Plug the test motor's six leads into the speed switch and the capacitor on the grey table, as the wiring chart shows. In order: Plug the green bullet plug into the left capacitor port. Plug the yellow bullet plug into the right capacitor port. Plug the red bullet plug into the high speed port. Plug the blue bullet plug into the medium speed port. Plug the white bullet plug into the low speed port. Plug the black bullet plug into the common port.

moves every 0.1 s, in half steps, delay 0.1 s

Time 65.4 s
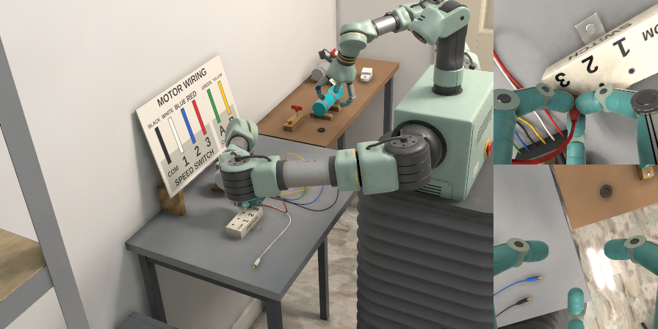C532 R548724709477594525596517523060t500463639i533519640m467519639e628663718 L475762621500600500449500414005t500509631i510495632m490495632e478694551

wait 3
L501518496
L501514496
L501508496
L501502496
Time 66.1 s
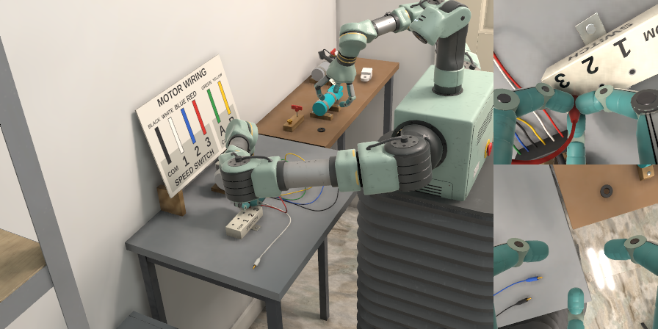C532 R548724709477594525596517523060t500463639i533519640m467519639e627663718 L475762621500600500449500414005t500509631i510495632m490495632e478694551

L501498496
L501494496
hold
hold
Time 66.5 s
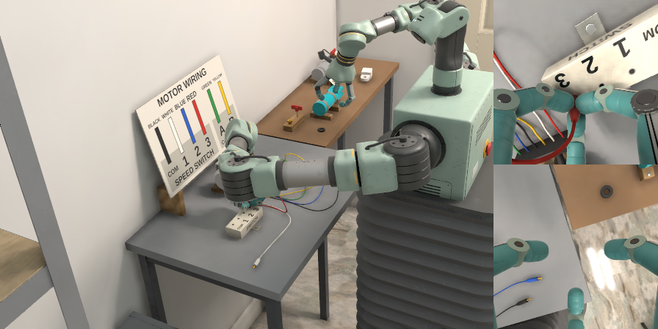C532 R548724709477594525596517523060t500463639i533519640m467519639e628663718 L475762621500600500449500414004t500509631i510495632m490495632e478694551

hold
L502498498t500485488i479512480m522512480
L502500498t500496495i490506490m510505490
Lt500510501i505497498m495497498
Lt500514501i510494501m490493501
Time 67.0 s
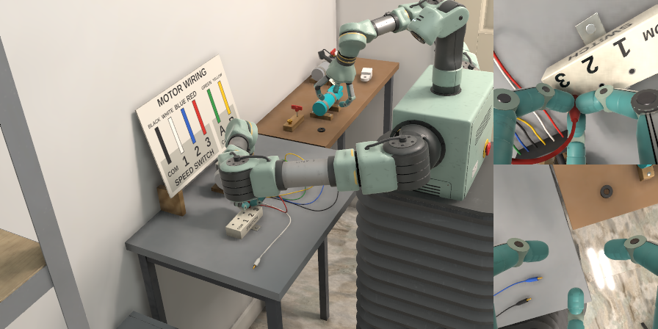C532 R548724709477594525596517523060t500463639i533519640m467519639e628663718 L475762621500600500449500414005t500510631i510495631m490495631e478694551

L501498496t500514502i512492502m488492502
Lt500507501i508495502m492495502
Lt500502500i503498501m497498501
Lt500499500
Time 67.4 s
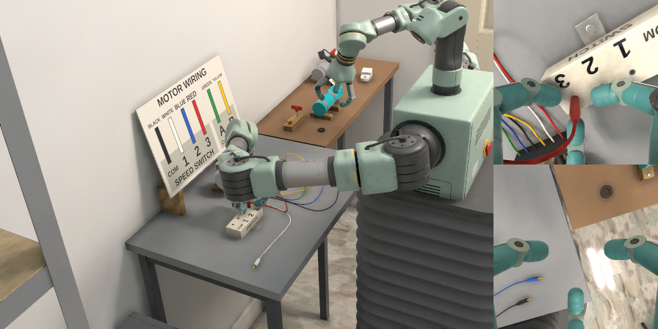C532 R548724709477594525596517523060t500463639i533519640m467519639e628663718 L475762621500600500449500414032t500524633i521488633m479488633e478694551

Lm501500500
Li499500500
hold
L501498496
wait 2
L499486494
L496474487e497478495
L489458478
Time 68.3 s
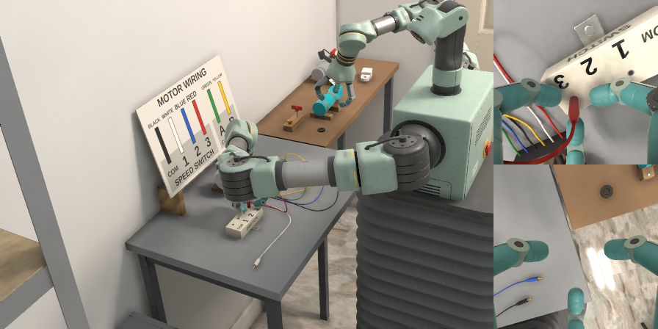C532 R548724709477594525596517523060t500463639i533519640m467519639e628663718 L475762621500600500449500414030t500523633i520488633m480488633e478694551

L485450467502500502500
L478442456510500512500
L479436450519504523500i499501500m501501500
L492434462523518534500
